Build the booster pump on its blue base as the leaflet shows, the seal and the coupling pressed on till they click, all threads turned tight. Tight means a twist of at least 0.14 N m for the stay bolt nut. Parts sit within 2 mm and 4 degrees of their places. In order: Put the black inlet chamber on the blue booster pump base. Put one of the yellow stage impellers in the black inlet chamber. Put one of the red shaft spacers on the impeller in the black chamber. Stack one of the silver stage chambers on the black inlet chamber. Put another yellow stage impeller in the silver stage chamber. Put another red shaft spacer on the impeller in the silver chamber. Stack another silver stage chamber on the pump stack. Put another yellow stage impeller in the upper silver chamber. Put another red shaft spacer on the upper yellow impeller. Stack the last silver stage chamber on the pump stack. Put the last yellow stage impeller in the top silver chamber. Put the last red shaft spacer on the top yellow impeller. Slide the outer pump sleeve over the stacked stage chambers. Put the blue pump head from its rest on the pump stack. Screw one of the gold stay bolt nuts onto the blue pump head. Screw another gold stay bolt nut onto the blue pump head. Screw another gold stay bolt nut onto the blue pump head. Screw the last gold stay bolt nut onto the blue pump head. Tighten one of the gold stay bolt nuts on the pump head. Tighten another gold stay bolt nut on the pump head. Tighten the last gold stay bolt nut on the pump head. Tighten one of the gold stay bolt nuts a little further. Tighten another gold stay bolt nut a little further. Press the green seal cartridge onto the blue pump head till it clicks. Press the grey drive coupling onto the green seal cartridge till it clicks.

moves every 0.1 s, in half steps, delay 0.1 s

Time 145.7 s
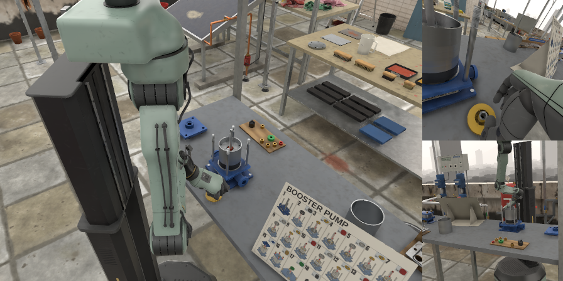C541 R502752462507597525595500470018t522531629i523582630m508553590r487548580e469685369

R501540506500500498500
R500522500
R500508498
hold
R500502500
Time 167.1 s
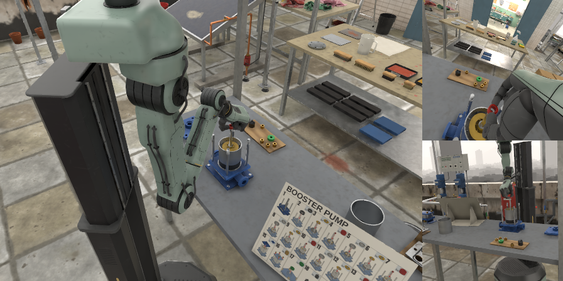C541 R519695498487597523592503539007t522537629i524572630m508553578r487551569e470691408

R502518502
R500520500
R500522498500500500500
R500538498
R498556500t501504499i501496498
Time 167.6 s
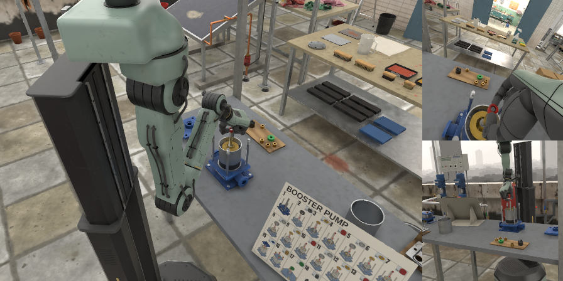C541 R520704499486596522592504539007t522537629i524572630m508553579r487551571e468691404

R498566500i501495498m500500499r500500499
R498566500t501505498m500500498r500500498
R498550498t501506498i501494497
R498530498t501504499i501495498
R498516500t500501500i500499500m500500501r500500501
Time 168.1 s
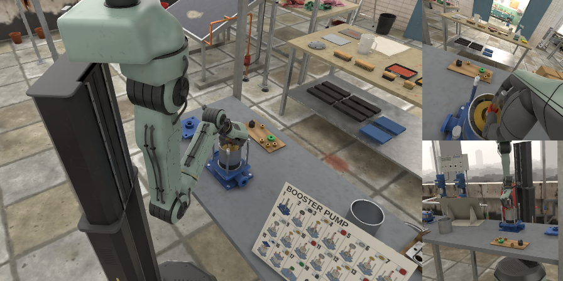C541 R520717499486596522592504539006t522538629i524573631m508553577r487551569e465691398

Rt500499500i500501500
R500502500t500499500
Rt500498500
Rt500498500i500501500
R500500500t500496500i500503500
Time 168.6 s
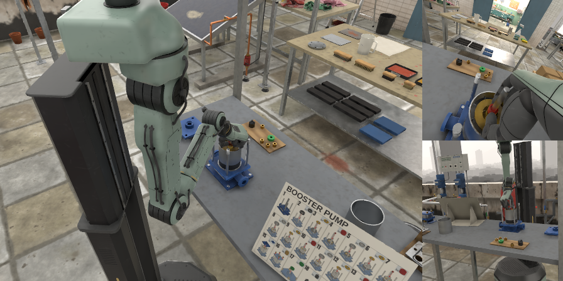C541 R520718499486596523592504539009t522535629i524574631m508553578r487551570e465691397

Rt500496500i499507500m500499504r500499503
Rt500498500i499505500m500500507r500499506
R500492500m500500507r500498507
R500464500m499500506r500499506
R505438497500498500500t500499500i500502500m499500504r500499504
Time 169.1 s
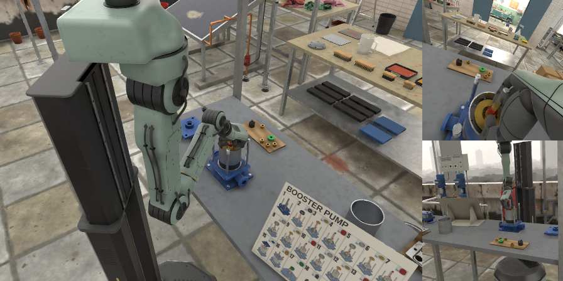C541 R520714499487596523592504539015t522532629i523580631m508553586r487549577e465691398

R525436484498492498500t500495500i499505500m500500503
R549448471495488497500t500491501i499508499m500500502
R569470457495488497500t499489504i498510503r500500501
R581488450497490497500t497489509i498510508
R585498447498492498500t496490514i498509514
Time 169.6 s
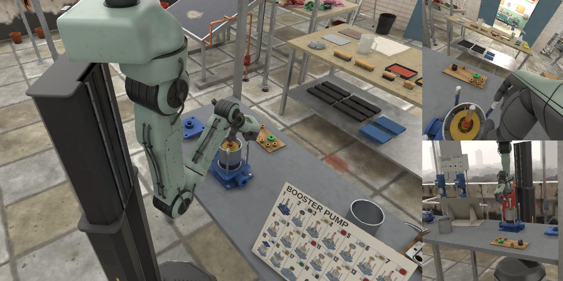C541 R534703489487597519588503547033t521520633i521592634m508553589r487549580e468691404

R586500445498494498500t498492515i499507515
R590500444497494497500t501492510i499510510
R592502444497494497500t502489505i500512505
R592500442497492497500t502489501i500512501
R592502442497492497500t500487500i500512500
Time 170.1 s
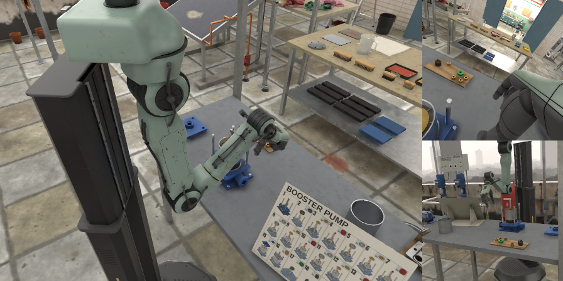C541 R559703473487598516584502554057t520505649i520609650m508553589r487549580e478691409

R592502442497492495500t500488500i500511500
R590502442497490495500t499490500i500508500
R590502442497490495500t499495500
R592502444497490497500
R592500444497490497500
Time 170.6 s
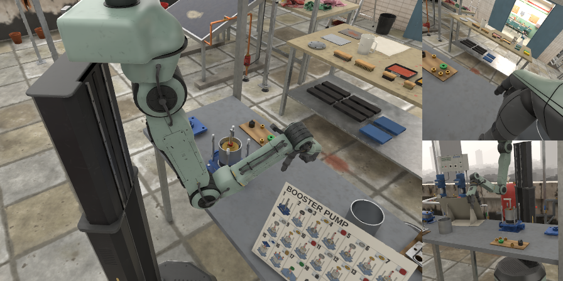C541 R585704457488598513579501562076t520492649i519621650m508553589r487549580e496687410

R592500442497492495500
R592502442497492495500
R590502442497490495500
R590502442497492495500
R590504444497494497500
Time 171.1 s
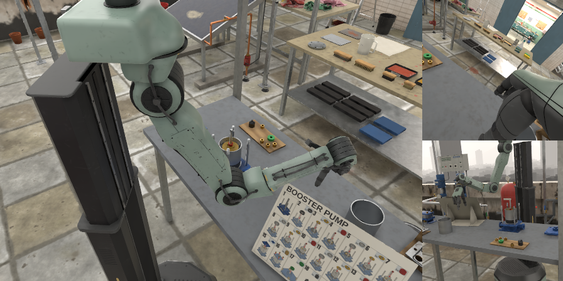C541 R614705439491599510572500569076t519492649i519621650m508553589r487549580e517679406

R590508444499492496500
R586512445499492494500
R577520451497492495500
R567526457497492495500
R558530463499492494500
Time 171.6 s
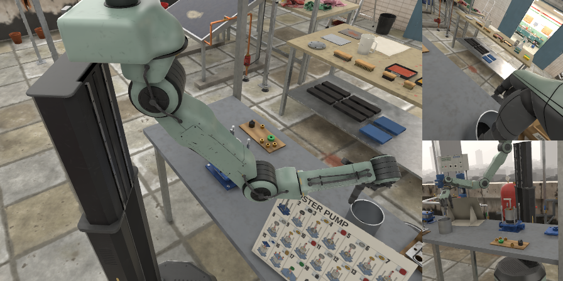C541 R634709426493599508566499575076t519492649i519621650m508553589r487549580e537665400

R543538472499490494500
R527546484497488495500
R513534493
hold
hold
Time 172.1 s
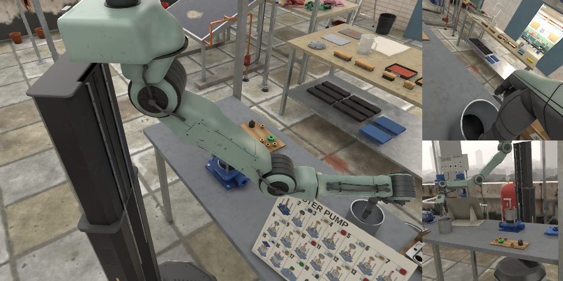C541 R641718421495600506561498579076t519492649i519621650m508553589r487549580e544657398

R498500502500500498500
hold
hold
R500500500t500496499i501505498m500501504r500500501
Rt500485494i503517492m499512524r499501514
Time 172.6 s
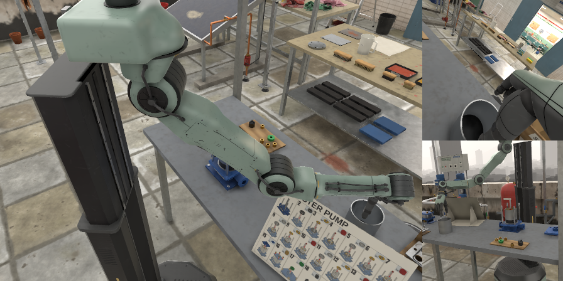C541 R641718421496600506561498579077t519491648i520621649m508553590r487549580e544658398

Rt498475487i505526485m497551544r497527545
Rt500471481i506528480m498581537r495577551
Rt500478483i505516486m499584514r496596530
Rt501489490i503510490r500577501
Rt500496494m500526492
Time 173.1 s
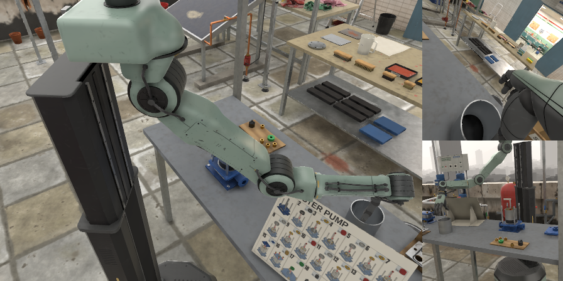C541 R641718421496600506561498579115t519458628i527652629m505644632r482640631e544658398

Rt500499498m500512495r502517491
R500502500t500501499i500499501m500503500r501503500
R500524500t500505504i500495505m500496505r500497504
R500548500t500507508i500492508m500491509r500490509
R502556500t500510510i500490510m500489510r500489509
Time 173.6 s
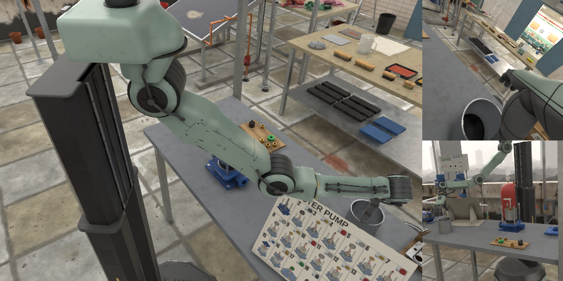C541 R641723421495600506561498580115t519461630i527650631m505650633r484648630e544657398

R502552500t500512509i500489510m500489509r500489509
R500540500t500512507i500488509m500489508r500489508
R498524500500500498500i500488508m500489508r500489508
R498510500t500505503i500488507m500489507r500495503
Ri500494504m500495503r500495503
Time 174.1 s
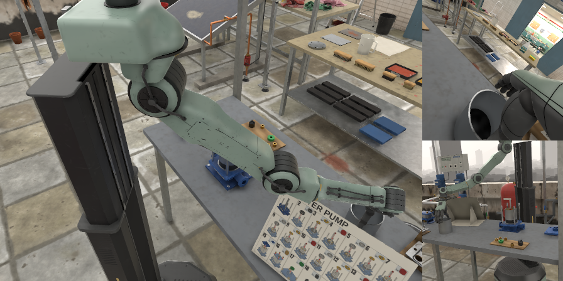C541 R641732421496600506561498580115t519476641i527633645m506632647r484632642e546655397

Rt500502502i500495503m500496502r500496502
Rt500505503i500496502m500497501r500495503
Rt500508504i500493503m500493502r500493502
Rt500510505i500491503m500491502r500492501
Rt500511505i500490502m500489501r500490501
